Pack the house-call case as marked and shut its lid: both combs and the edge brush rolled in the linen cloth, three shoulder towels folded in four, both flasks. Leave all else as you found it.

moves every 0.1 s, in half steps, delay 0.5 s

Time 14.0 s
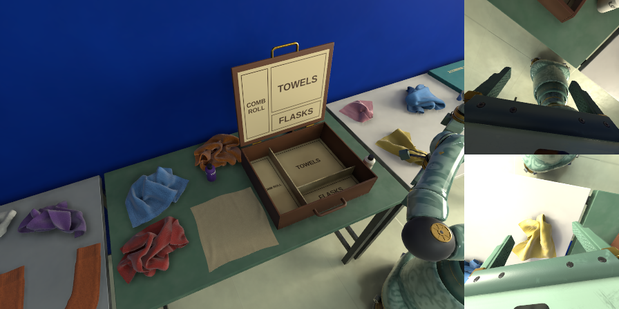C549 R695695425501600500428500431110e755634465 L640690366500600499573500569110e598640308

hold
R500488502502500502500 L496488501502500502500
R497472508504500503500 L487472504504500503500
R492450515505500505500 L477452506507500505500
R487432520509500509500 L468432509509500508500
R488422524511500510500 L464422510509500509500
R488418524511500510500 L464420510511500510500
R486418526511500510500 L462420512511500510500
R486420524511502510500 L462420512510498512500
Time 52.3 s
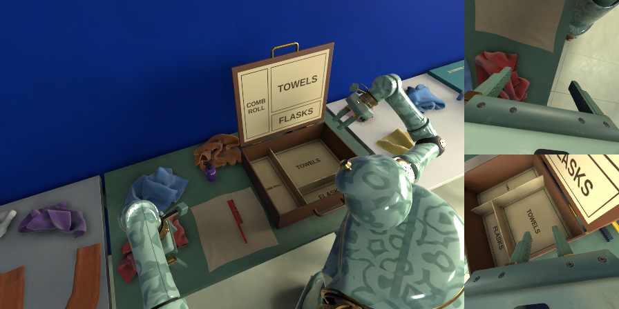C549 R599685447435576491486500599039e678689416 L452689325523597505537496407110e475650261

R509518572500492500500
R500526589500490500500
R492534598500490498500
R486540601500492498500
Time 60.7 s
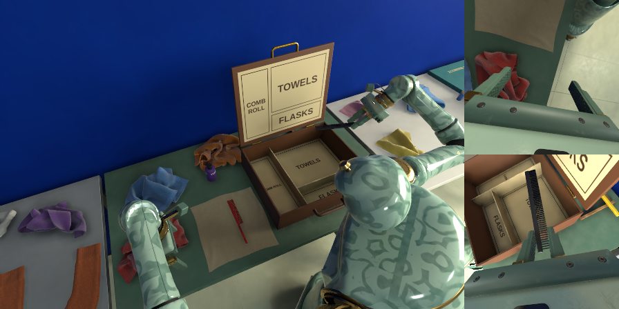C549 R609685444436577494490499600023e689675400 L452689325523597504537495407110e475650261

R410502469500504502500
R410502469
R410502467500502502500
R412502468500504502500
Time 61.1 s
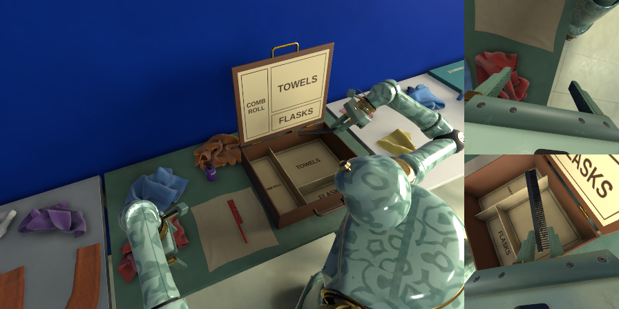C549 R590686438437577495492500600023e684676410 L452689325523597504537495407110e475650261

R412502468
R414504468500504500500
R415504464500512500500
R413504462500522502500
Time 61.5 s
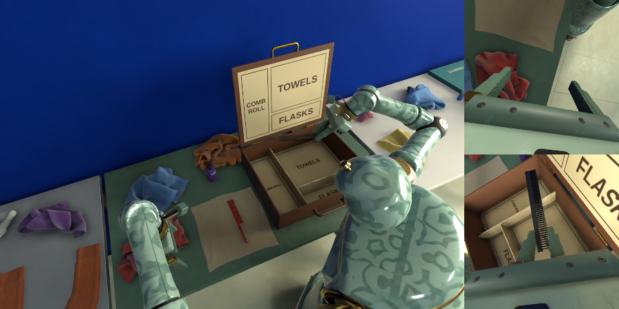C549 R571687432436577497495500600023e674673424 L452689325523597504537495407110e475650261

R416504456500526502500e377480545
R417504450500526502500e367476535
R419504447500528500500e355472523
R422506441500528500500e351468509
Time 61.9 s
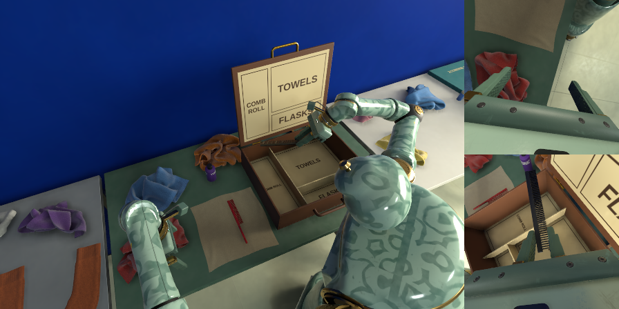C549 R552688425436577499499500600023e657669438 L452689325523597504537495407110e475650261

R425508437500528500500
R431508436500528500500
R435508437502528500500
R441508438502526500500
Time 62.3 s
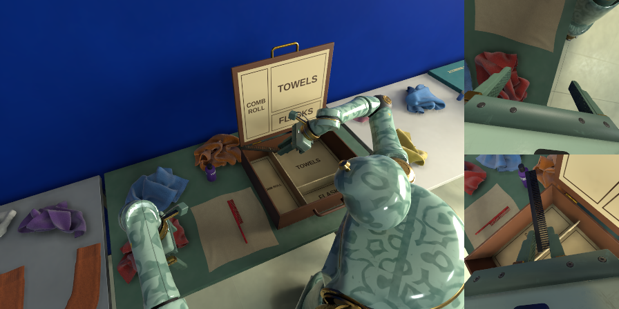C549 R535689416437577511518500598023e632665448 L452689325523597504537495407110e475650261

R447510437500526502500e390464442
R455510438500528502500e403456434
R461512437500528500500e411448421
R466514432500528500500e419446410
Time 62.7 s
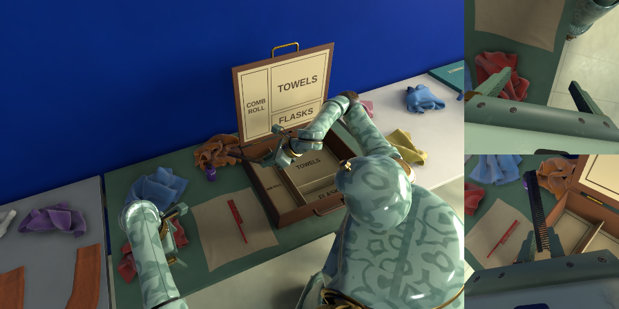C549 R519691403441577524538500592023e600658447 L452689325523597504537495407110e475650261

R470516424500530500500e420458402
R472520419500530500500e421480396
R477526417498530500500e431490398
R483526418498530502500e442494394
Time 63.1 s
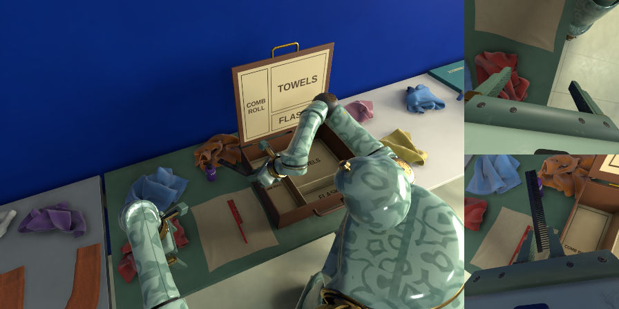C549 R508693390447577537557500582023e575649434 L452689325523597504537495407110e475650261

R488528423500530502500
R492532434500528500500
R498536451500528500500
R501536468500526502500
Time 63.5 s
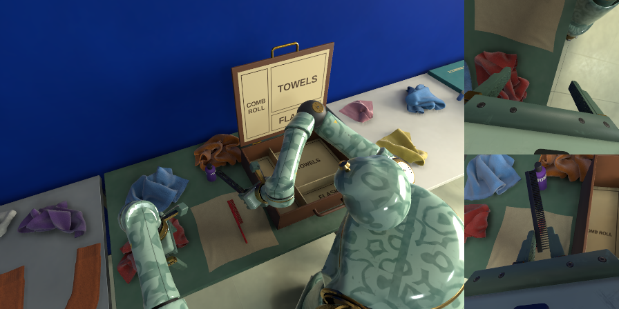C549 R501697374457577548574499567023e558641414 L452689325523597504537495407110e475650261

R503542482500518502500
R506548491498508500500
R507556497498504500500
R508558499500502500500
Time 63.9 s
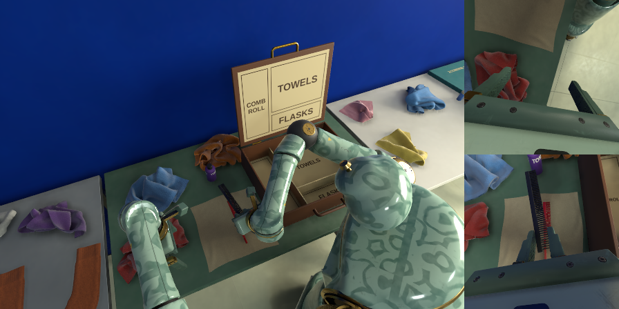C549 R498704358469577556587499549023e547642392 L452689325523597504537495407110e475650261

R510552502500502500500
R510538502
R506520501
hold
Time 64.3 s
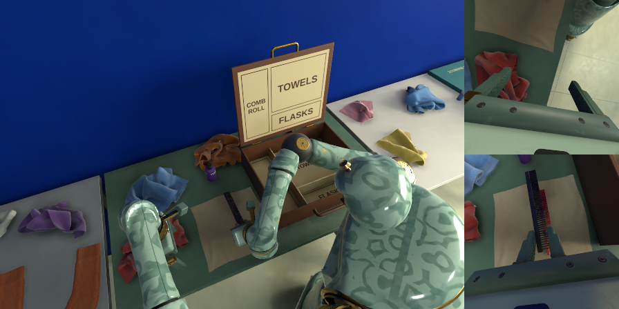C549 R499714355476577559592500538023e542649384 L452689325523597504537496407110e475650261

hold
hold
R502504500
R502510500
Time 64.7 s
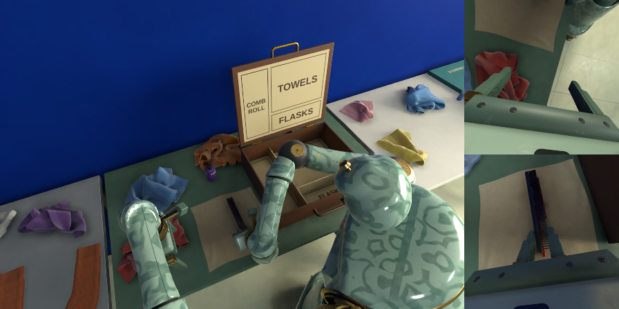C549 R500724355477577560593500537023e541656384 L452689325523597504537496407110e475650261

R502512500
R502512500
hold
R502502500
hold
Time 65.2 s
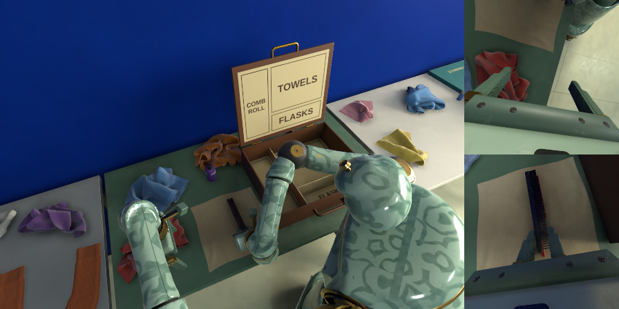C549 R501725355476577559593500537023e540657384 L452689325523597504537496407110e475650261

hold
R502498500500500500511
hold
hold
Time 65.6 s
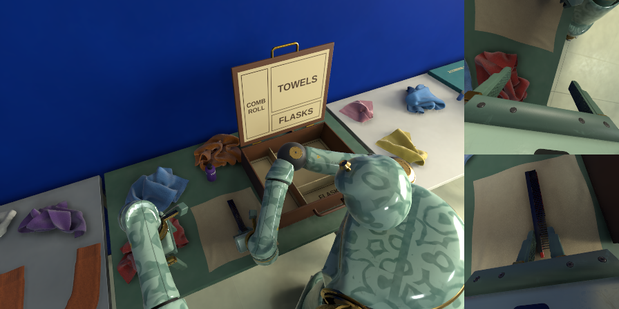C549 R501728355476577559593500537023e540658384 L452689325523597504537495407110e475650261

hold
hold
hold
R502492498
R503482496
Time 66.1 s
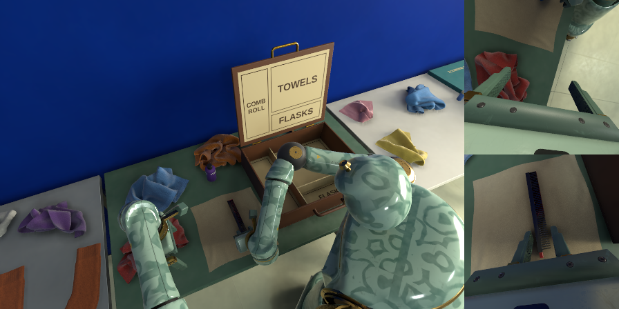C549 R501728356476577559593500537034e540658385 L452689325523597504537496407110e475650261

R503472492
R503464492
R503460492
R503462492
R503470494
R503478496
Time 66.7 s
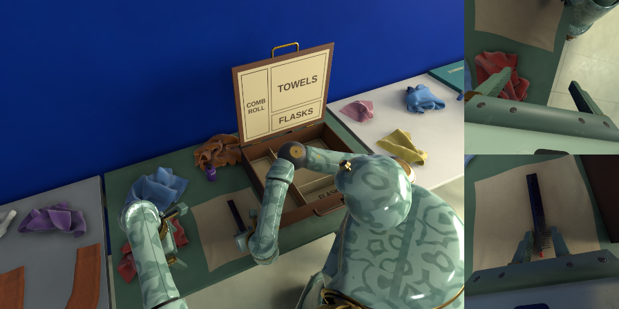C549 R501726355476577559593500537034e540657384 L452689325523597504537495407110e475650261

R502488498
hold
hold
R499480506502498500500
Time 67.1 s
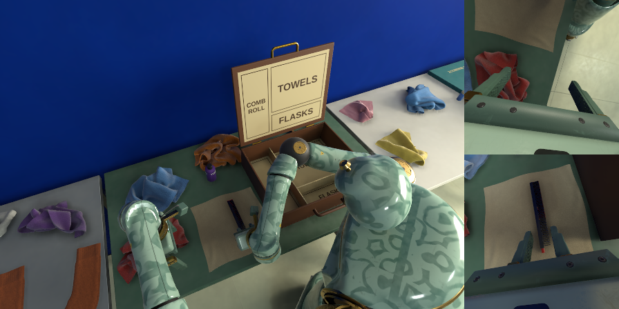C549 R501718354476577559593500537034e541652384 L452689325523597504537495407110e475650261

R497460516502494500497
R498442528500490500500
R498434538500488500500
R499442544500484500500
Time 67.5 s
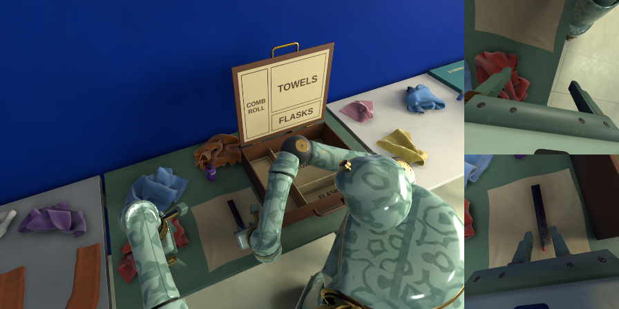C549 R502715353476577559593500537034e542650383 L452689325523597504537495407110e475650261

R500454549500478500500
R505464556500474500500
R509470560500472500500
R514476565502470500500e551498589
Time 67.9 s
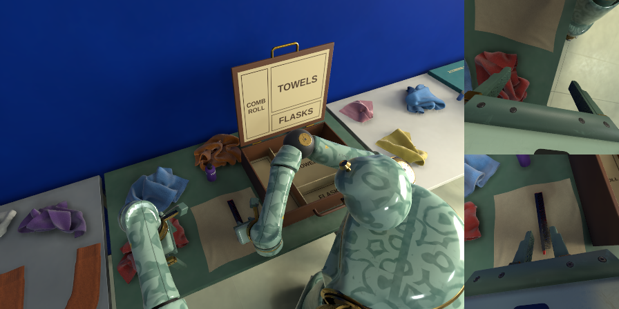C549 R501708356474577559591500541031e544644387 L452689325523597504537496407110e475650261

R517480570502470500500e557506590
R523482571500470500500e567504586
R528482567500470500500e577508587
R532484566500470500500e584514582
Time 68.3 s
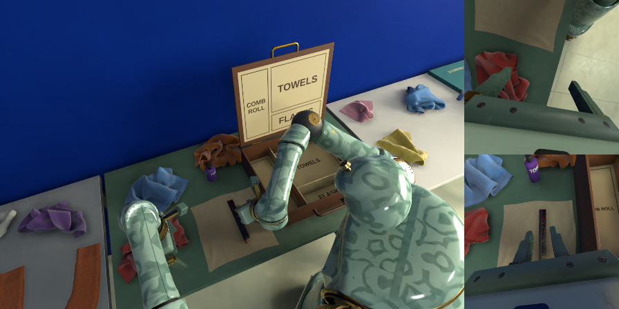C549 R501698367465577554584500555031e552637400 L452689325523597504537496407110e475650261

R536486565500470500500
R541486557500472500500
R546486552502472498500
R553488551502474498500
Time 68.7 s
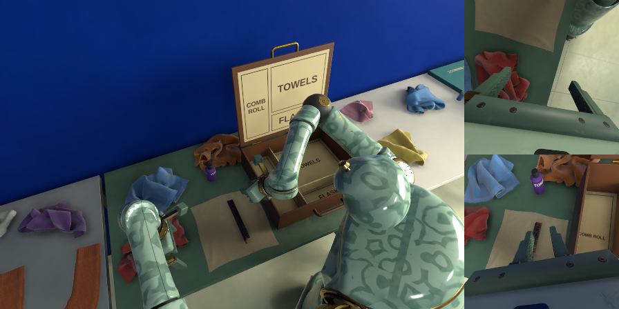C549 R504693382453577544569500572031e564637419 L452689325523597504537496407110e475650261

R560488554500474500500
R566488555500474500500
R572490554500476500500
R577490553500476500500
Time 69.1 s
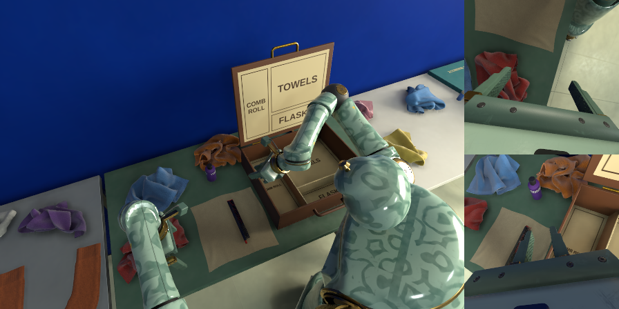C549 R512690395445577533551500586031e584641436 L452689325523597504537495407110e475650261

R579490551500474500500
R581492551500474498500
R583494552500474498500
R581494549500476500500
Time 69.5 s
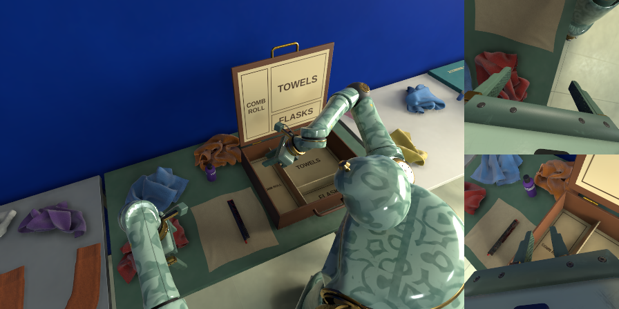C549 R524688407439576521533500595031e609649446 L452689325523597504537496407110e475650261

R582496547498476500500
R582498545498482498500
R584500546500488498500e570544452
R590500547500492498500e561546447
